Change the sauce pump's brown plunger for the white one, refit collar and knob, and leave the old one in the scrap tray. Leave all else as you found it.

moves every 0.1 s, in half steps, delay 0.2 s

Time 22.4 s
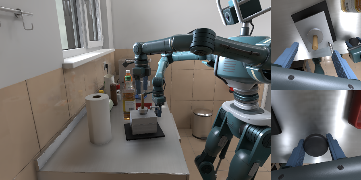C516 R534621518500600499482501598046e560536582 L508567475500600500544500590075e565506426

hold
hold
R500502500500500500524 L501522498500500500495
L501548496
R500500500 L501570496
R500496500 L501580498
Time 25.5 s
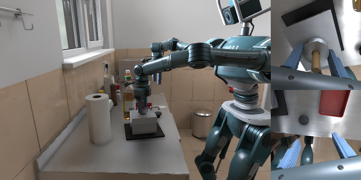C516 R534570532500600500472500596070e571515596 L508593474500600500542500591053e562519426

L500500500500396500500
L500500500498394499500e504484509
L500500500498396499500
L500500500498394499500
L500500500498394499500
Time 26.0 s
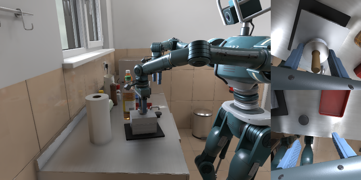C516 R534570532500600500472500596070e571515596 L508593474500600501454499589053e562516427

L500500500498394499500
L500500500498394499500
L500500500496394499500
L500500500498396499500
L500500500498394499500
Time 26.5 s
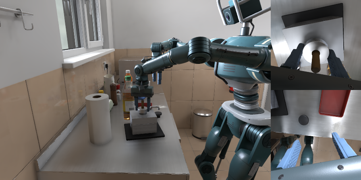C516 R534570532500600500472500596070e571515596 L508593474499600500400499509053e563513429

L500500500500394500500e499504498
L500500500500396500500
L500500500500394500500
L500500500500396500500e499504498
L500500500500396500500
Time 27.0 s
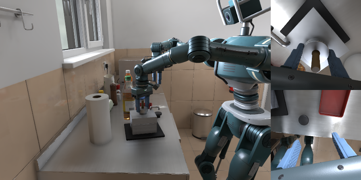C516 R534570532500600500472500596070e571515596 L508593474500600500440500420053e563512430

R500500500 L500500500498394499500e499502502
L500500500498394499500
L500500500498396499500e501498502
L500500500498394499500e498506499
L500500500498394499500
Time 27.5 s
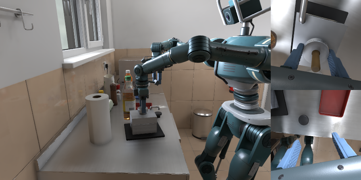C516 R534570532500600500472500596070e571515596 L508593474500600501534501406053e563513429

L500500500498394499500
L500500500498394499500e501502498
L501500498498394499500
L501500498498396499500
L500500500499396498500
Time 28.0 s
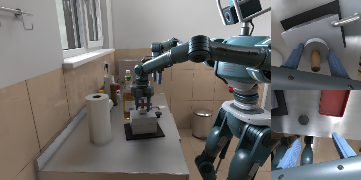C516 R534570532500600500472500596070e571515596 L508592474499600501598501479053e563512429

L500500500499400498511
L501500498499440498500
L500500500500488500500
L502500501500546500500
L500500500501590498500
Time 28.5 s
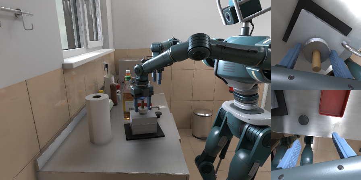C516 R534570532500600500472500596070e571515596 L508593474499600500591500542064e563511431

L500500500501606498500
L500500500502608501500
L500502500502610501500
L500500500500612500500
L500500500500610500500
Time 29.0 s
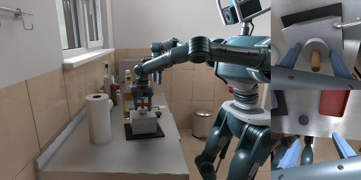C516 R534570532500600500472500596070e571515596 L509592474500600501587500451064e563514428

L500500500500608500500
L500500500500610500500
L500500500501610498500
L500502500501610498500
L500500500502610501500
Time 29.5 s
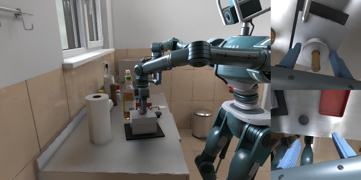C516 R534570532500600500472500596070e571515596 L509592474500600500501500400064e562518426

L500500500502608501500e499502498
L500500500500610500500
L500500500500610500500
L500502500501610498500
L498500499502610499500
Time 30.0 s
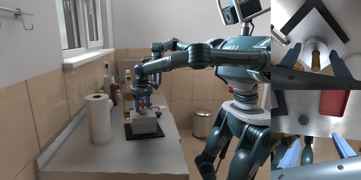C516 R534570532500600500472500596070e571515596 L509593474500600500414500449064e562520425

L500500500502610499500
L500500500500610500500
L499500502500610500500
L500500500500610500500
L502500501502602501460
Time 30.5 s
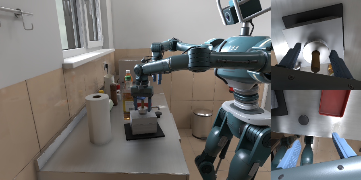C516 R534570532500600500472500596070e571515596 L508593474500600500412500548064e562523424

L500502500502564501460
L500500500500516500460
L500500500498462499490
L500500500498420499490e500492506
L500500500498402499490
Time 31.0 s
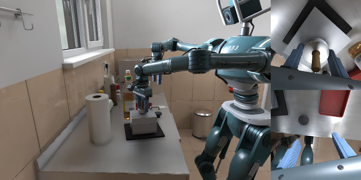C516 R534570532500600500472500596070e571515596 L509593474499600500436500577053e562524423

L500500500498398499500
L501500498498398499500
L501500498498398499500
L501500498498400499500e500488508
L501500498500400500500
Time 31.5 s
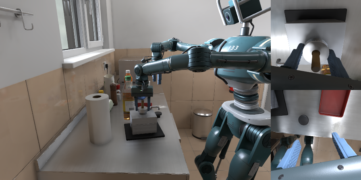C516 R534570532500600500472500596070e571515596 L508593474500600500400500492053e562522424

L501500498500400500500
L501500498498398499500
L501498498498398499500
L501498498500400500500
L501498498500400500500
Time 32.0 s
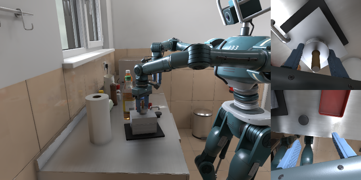C516 R534570532500600500472500596070e571515596 L508593474500600500449500414053e562519426

L501498498498398499500e502486509
L500498500498400499500
L502498501498398499500
L502498501498398499500
L502498501498398499500
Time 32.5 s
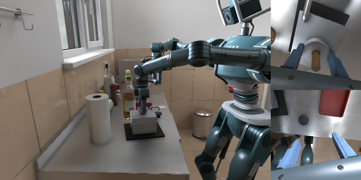C516 R534570532500600500472500596070e571515596 L508592474500600501541501409052e562516427

L500498500498400499500
L500498500498400499500
L500498500498400499500
L500498500498398499500e502484515
L500498500498398499500
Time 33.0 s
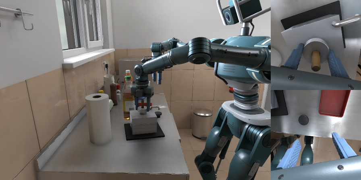C516 R534570532500600500472500596070e571515596 L508592474499600501598501481052e563513428

L500498500499406498500
L500498500501442498500
hold
hold
hold
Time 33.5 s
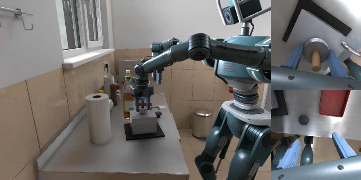C516 R534570532500600500472500596070e571515596 L508592474499600500590500544052e563511431

L500498500500502500511
L500498500500510500500
L500498500501548498500
L502502501501588498500
L500502500501606498500
L500502500500610500500
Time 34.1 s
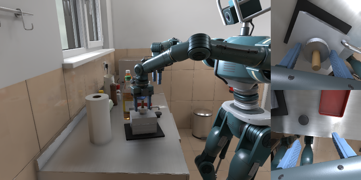C516 R534570532500600500472500596070e571515596 L508592474500600500598500521063e563512430

L500500500500608500500
L502500501500610500500
L500502500502610499500
L500502500502610499500
L501500498500610500500
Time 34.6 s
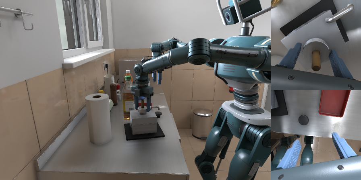C516 R534570532500600500472500596070e571515596 L509592474500600500567500426063e562516427

L502500501500610500500e501502498
L499500502502608501500
L498500501502608501500
L500500500500608500500
L501500498500608500500
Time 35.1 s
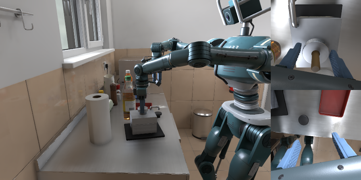C516 R534570532500600500472500596070e571515596 L509592474500600500470500405063e562518426

L501500498501610498500
L500500500501610498500
L500500500502610501500
L500500500502610501500
L500500500500610500500
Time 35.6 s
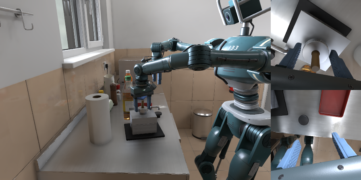C516 R534570532500600500472500596070e571515596 L508592474500600500402500478063e562521424

L499500502500608500500
L499500502501608498500
L500502500501600498460e502500501
L500502500500566500460
L500500500500518500460
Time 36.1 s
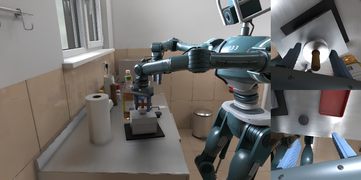C516 R534570532500600500472500596070e571515596 L508592474500600500431500572063e562523424

L500498500500462500460
L500498500500418500490
L500498500500402500490
L500498500500400500490
L500498500498400499500
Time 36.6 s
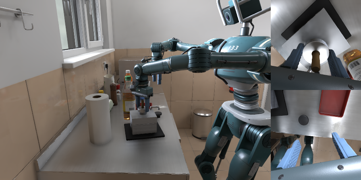C516 R534570532500600500472500596070e571515596 L508592474500600500417500556053e562522424

L500498500498400499500
L500498500498400499500
L500498500499398502500
L500496500499398502500
L500496500498398499500e502484507
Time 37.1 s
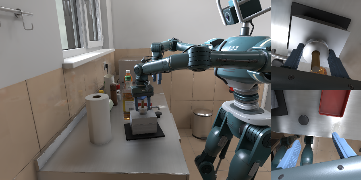C516 R534570532500600500472500596070e571515596 L508592474500600500406500465053e562521425

L500496500498398499500
L500496500498398501500
L500496500498400501500
L500496500498400501500
L500496500498400501500
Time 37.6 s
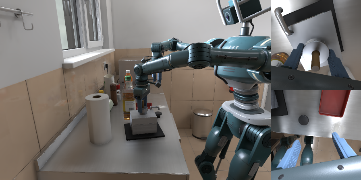C516 R534570532500600500472500596070e571515596 L508592474500600501476501403053e562518426

L500496500498398499500
L500496500498398499500
L500496500496400499500
L500494500496400499500e501484517
L500494500498400499500
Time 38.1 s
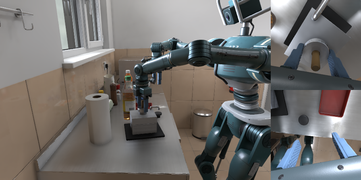C516 R534570532500600500472500596070e571515596 L508592474500600501566501425053e562515427

L501494498498398499500
L501494498498398499500
L500494500498400499500
L500494500500408500500
L500494500500442500500
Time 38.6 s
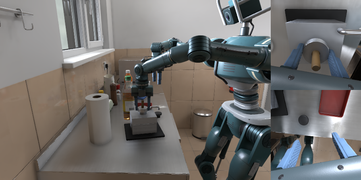C516 R534570532500600500472500596070e571515596 L508592474500600500599500511053e563512430

hold
hold
hold
L501494498500500500511
L501494498500510500500
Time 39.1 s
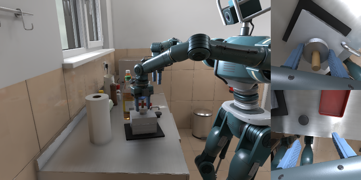C516 R534570532500600500472500596070e571515596 L508592474500600500590500544053e563511430

L500496500500548500500
L502504501501586498500
L501504498501604498500
L502502501500608500500
L501502502500608500500
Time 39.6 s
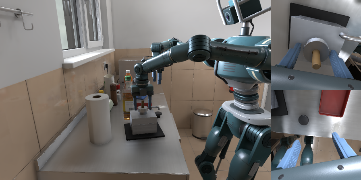C516 R534570532500600500472500596070e571515596 L508591474500600500600500490064e563513429

L500502500501610498500
L501502498501606498500e499508496
L500500500502606501500
L500500500502608501500
L500500500500608500500
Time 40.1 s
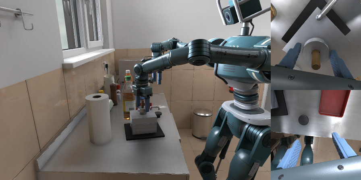C516 R534570532500600500472500596070e571515596 L508591474500600500544500410064e562516427

L500502500500608500500
L500500500502608501500
L500500500501608498500
L500502500500608500500
L501502502502608501500
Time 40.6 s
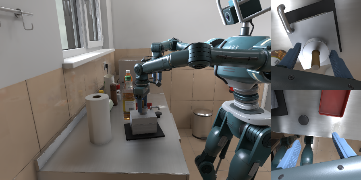C516 R534570532500600500472500596070e571515596 L508592474500600500445500416064e562519425

L500500500500608500500
L500500500500608500500
L500500500501608498500e499502502
L500500500501608498500
L500500500502608501500
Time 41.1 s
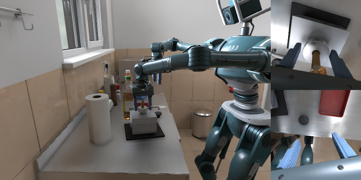C516 R534570532500600500472500596070e571515596 L509592474500600500400500503064e562521424

L500502500502608501500
L500500500500600500460
L500500500500564500460
L500500500500516500460
L500500500500458500490
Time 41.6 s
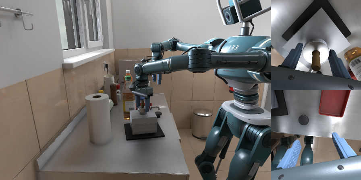C516 R534570532500600500472500596070e571515596 L508592474499600500440500580053e562523423

L500500500500412500490
L500500500500394500490
L500500500498392499500
L500500500498392499500e502486507
L500498500500392500500
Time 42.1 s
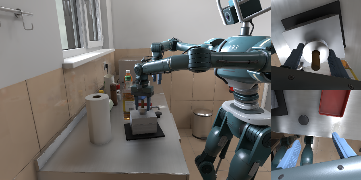C516 R534570532500600500472500596070e571515596 L508592474500600500402500519053e562522424

L500498500498392499500
L500498500498392499500
L500498500500392500500
L500498500500392500500
L500498500500392500500
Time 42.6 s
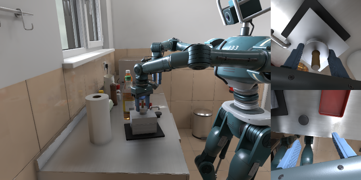C516 R534570532500600500472500596070e571515596 L508592474500600500433500425053e562519425

L500498500498392499500
L500498500498390499500
L500498500498390501500e502482509
L500496500498392501500
L500496500498392499500
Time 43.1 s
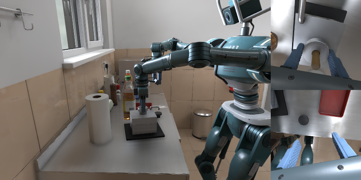C516 R534570532500600500472500596070e571515596 L508592474500600501530501405053e562517426

L500496500498392499500
L500496500496394499500
L500496500496392499500
L500496500498392499500
L500496500498390499500e504482516
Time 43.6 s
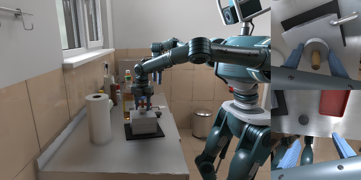C516 R534570532500600500472500596070e571515596 L508591474499600501597501476053e563513428

L500496500498398499500
L500496500500438500500
L501498498501478498500
hold
hold
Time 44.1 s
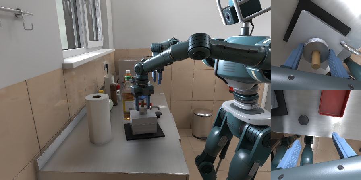C516 R534570532500600500472500596070e571515596 L508591475499600500590500544053e563510430

hold
hold
hold
L502498501
hold
hold
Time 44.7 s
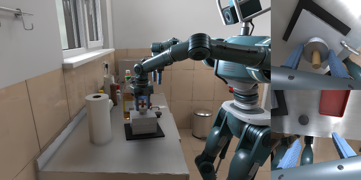C516 R534570532500600500472500596070e571515596 L509591474500600500590500544053e563511430

hold
L500476500
L500452500
L500434500
L500424500
L500420500
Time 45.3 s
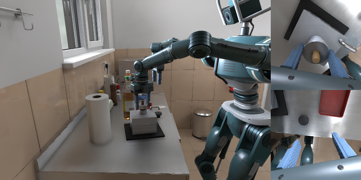C516 R534570532500600500472500596070e571515596 L509584474500600500590500544053e564506429

R499498498500500500480 L501424496500502500500
R496484491 L505436483500506500500
R490470476 L509450467500514500500
R478476446 L515474448500524500500
R465488419 L520496431500532500500
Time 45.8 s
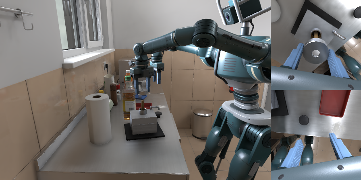C516 R533568530500600500472500596051e569513594 L509564472500600500591500541053e568496425

R461498410 L522508423501536498500
R460500407 L523510419501536498500
R462500408e459490411 L525510422500536500500
R462498408 L525510422500536500500
R460496407 L523510419500536500500
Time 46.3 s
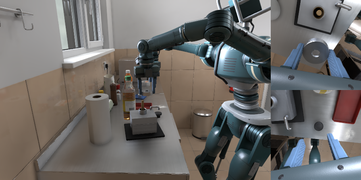C516 R523566508501600500472500596050e556511572 L515564452500600501599500511053e573493405

R460498407 L523510419500536500500
R461500412 L525510422500536500500e533502443
R464500417 L525510422498536499500
R473498434 L524510424498536499500
R480498455 L523510427501534498500e532522445
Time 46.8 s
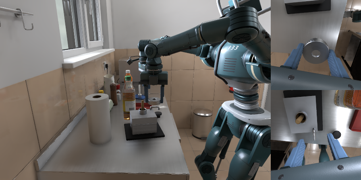C516 R512565483501600500472500596050e550512545 L522567430499600501597501476053e582494387

R490500478 L517506442501526498500e526530451
L512504460500518500500
R499500502 L506502481500510500500
hold
hold
